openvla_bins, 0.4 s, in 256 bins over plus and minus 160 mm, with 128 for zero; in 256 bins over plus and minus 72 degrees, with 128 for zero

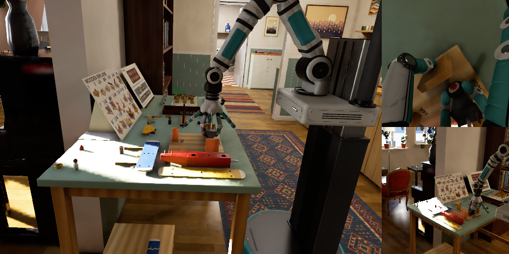R 87 17 1192, -4 94 33, 0 33 -94, 61, tips 0 -36 146, 113 -37 129, 23 33 147, -22 32 147, -112 -36 129. Base. Camera 455, 4 -94 -34

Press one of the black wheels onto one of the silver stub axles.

128 128 127 128 128 128 74 128 124 129 128 128 128 129 129 129 126 130 128 128 128 128 128 128 128
